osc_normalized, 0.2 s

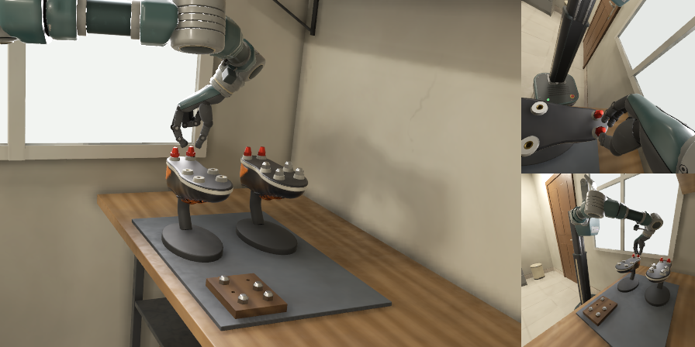R 530 -138 221, 0 0 -100, -65 76 0, 18, tips 15 31 124, 24 63 125, 6 63 126, -10 40 62, -22 40 56. Base. Camera -385 -1273 533, 69 68 -25, 72 -69 10

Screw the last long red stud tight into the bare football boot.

[-0.001, -0.002, -0.001, -0.010, -0.011, 0.650, 0.64, 0.000, 0.000, 0.000, 0.000, 0.000, 0.000, 0.000, 0.000, 0.000, 0.000, -0.003, 0.006, 0.001, -0.003, 0.008, 0.000, 0.000, 0.000]
